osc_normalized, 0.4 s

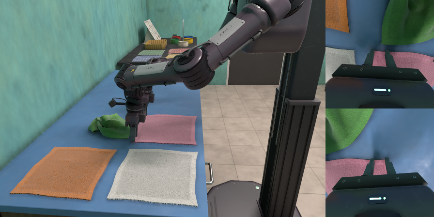R 541 -80 777, 11 0 -99, 1 -100 0, 31. L 547 122 776, 11 0 -99, 1 -100 0, 31. Base. Camera 307 969 1285, 12 -91 -41, -99 -11 -4

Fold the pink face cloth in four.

[0.002, 0.005, -0.009, 0.000, 0.000, 0.000, 0.56, 0.001, -0.007, 0.004, -0.010, 0.014, -0.001, 0.56, 0.000, 0.000, 0.000]
